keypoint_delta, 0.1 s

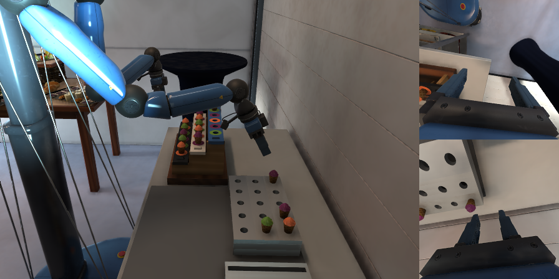R 193 473 917, 47 88 -1, 1 0 100, 43. L -231 490 1450, 15 99 0, 1 -1 100, 94. Base. Camera 638, 1 44 90, 100 -1 0

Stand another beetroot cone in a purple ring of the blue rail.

R520519459502498500502499500 L500500500 B500500500
